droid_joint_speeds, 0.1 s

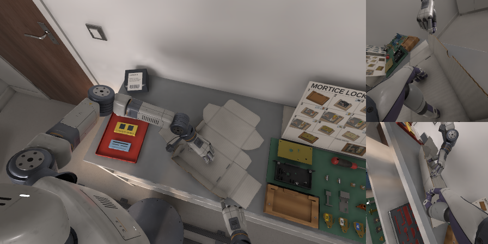R joints -29 37 8 126 62 -51 -55, 373 -263 25, 33 0 -94, 52 84 18, 0, tips 32 78 94, 29 110 121, 5 40 64, -10 37 59, -22 37 55. L joints 63 29 -91 92 82 -42 -28, 482 -11 16, 1 -2 -100, -10 100 -2, 90, tips 15 6 124, 21 -98 125, 4 -100 125, -12 -99 121, -28 -99 105. Torso joints 778. Base. Camera 246 -159 946, 31 31 -90, 65 -76 -4

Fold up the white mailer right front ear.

[0.69, 0.03, -0.27, -0.30, 0.05, -0.40, 0.07, 1.00, 0.000, 0.000, 0.000, 0.000, 0.000, 0.000, 0.000, 0.000, 0.000, 0.000, 0.000, 0.000, 0.000, 0.000, 0.000, 0.00, -0.01, 0.00, -0.02, 0.01, 0.00, -0.01, 0.21, 0.000, 0.000, 0.000, 0.000, 0.000, 0.000, 0.000, 0.000, 0.000, 0.000, 0.000, 0.000, 0.000, 0.000, 0.000, -0.001, 0.000, 0.000, 0.00]
